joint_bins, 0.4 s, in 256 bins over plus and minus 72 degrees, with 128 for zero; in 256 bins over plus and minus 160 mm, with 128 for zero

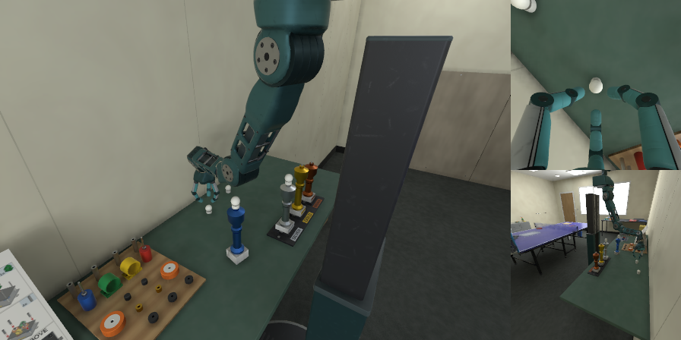R joints 17 22 64 -31 -58 -128, 514 -184 83, -1 0 -100, -52 85 0, 41, tips 0 -29 152, 25 14 152, -24 14 152. Torso joints 839. Base. Camera -135 461 697, 47 -75 -47, -85 -53 1

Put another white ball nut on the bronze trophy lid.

128 129 123 126 132 131 70 128 128 128 128 128 128 128 128 128 128 128 128 128
